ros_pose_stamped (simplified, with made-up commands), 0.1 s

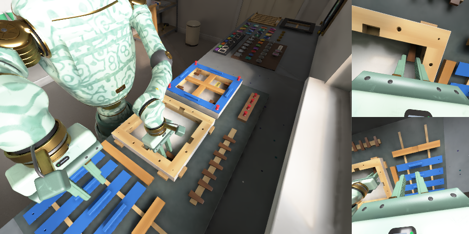R 527 -361 234, 21 -1 -98, 0 -100 1, 26. L 534 -135 35, 25 0 -97, -2 -100 0, 24. Base. Camera 720 -350 562, -36 54 -76, 82 57 1
right_pose: {position: {x: 0.5274, y: -0.3607, z: 0.2343}, orientation: {x: 0.994, y: 0.000, z: 0.108, w: 0.003}}
right_gripper: {position: 0.0263}
left_pose: {position: {x: 0.5339, y: -0.1351, z: 0.0352}, orientation: {x: -0.992, y: 0.008, z: -0.128, w: 0.000}}
left_gripper: {position: 0.0238}
base: {forward: 0.0000, left: 0.0000, turn_left: 0.000}

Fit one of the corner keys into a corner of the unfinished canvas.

right_pose: {position: {x: 0.5273, y: -0.3608, z: 0.2343}, orientation: {x: 0.994, y: 0.000, z: 0.108, w: 0.003}}
left_pose: {position: {x: 0.5324, y: -0.1345, z: 0.0346}, orientation: {x: -0.992, y: 0.008, z: -0.128, w: 0.000}}
left_gripper: {position: 0.0338}
base: {forward: -0.0002, left: -0.0001, turn_left: 0.000}
